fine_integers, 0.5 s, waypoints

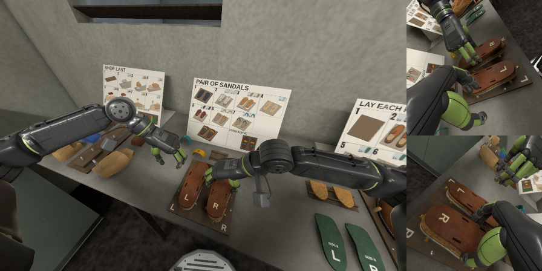R 332 -38 956, 1 1 -100, 27 96 1, 63, tips 15 8 124, 24 86 126, 6 87 126, -10 43 56, -22 42 51. L 378 142 1010, 0 0 -100, 7 100 0, 45, tips 15 -17 125, 24 -76 125, 6 -77 125, -10 -40 66, -21 -39 60. Base. Head 4 42. Camera 106 7 1398, 73 6 -68, 8 -100 0
33249,-3765,95594,4263,31052,180,6309,1480,821,12437,2380,8557,12558,642,8702,12555,-1013,4264,5595,-2188,4185,5057,37802,14232,100980,-1049,-31374,-34,4463,1500,-1688,12477,2398,-7625,12491,634,-7677,12484,-957,-4010,6592,-2140,-3884,5978,0,0,0,765,7410

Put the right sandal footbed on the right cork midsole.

33060,-3802,94123,4368,30883,85,4821,1515,1973,12442,2329,8099,12555,632,8045,12499,-1025,4286,5570,-2149,4186,5053,37822,14237,100970,-1050,-31375,-43,4461,1510,-1698,12479,2396,-7645,12494,631,-7684,12481,-960,-4004,6585,-2109,-3950,5949,5,67,5,765,7410
